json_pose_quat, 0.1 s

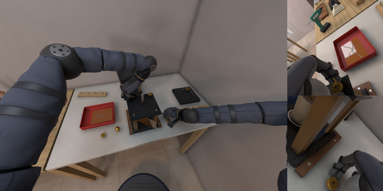R 479 -163 15, 4 -1 -100, 89 46 3, 34, tips 15 22 124, 24 71 125, 6 71 125, -10 40 66, -21 39 59. L 531 77 181, 0 0 -100, 37 -93 0, 18, tips 16 -31 124, 24 -63 125, 6 -64 125, -10 -43 56, -22 -42 51. Base. Head 0 45. Camera 132 -1 590, 71 0 -70, 0 -100 0
{"right": {"position": [0.479, -0.163, 0.015], "rotation": [0.020, 0.521, 0.853, 0.008], "gripper": 0.034, "thumb": [0.015, 0.022, 0.124], "index": [0.024, 0.071, 0.125], "middle": [0.006, 0.071, 0.125], "ring": [-0.010, 0.040, 0.066], "little": [-0.021, 0.039, 0.059]}, "left": {"position": [0.531, 0.077, 0.181], "rotation": [0.000, -0.983, -0.186, -0.002], "gripper": 0.018, "thumb": [0.016, -0.031, 0.124], "index": [0.024, -0.063, 0.125], "middle": [0.006, -0.064, 0.125], "ring": [-0.010, -0.043, 0.056], "little": [-0.022, -0.042, 0.051]}, "base": [0.000, 0.000, 0.000], "head": [0.001, 0.782]}

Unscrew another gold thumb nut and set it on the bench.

{"right": {"position": [0.478, -0.164, 0.013], "gripper": 0.035, "thumb": [0.014, 0.020, 0.125], "index": [0.024, 0.072, 0.125], "middle": [0.006, 0.070, 0.125]}, "left": {"position": [0.530, 0.078, 0.182], "rotation": [0.000, -0.980, -0.198, -0.003], "gripper": 0.003, "thumb": [0.016, -0.051, 0.118], "index": [0.023, -0.056, 0.123], "middle": [0.006, -0.055, 0.121]}}
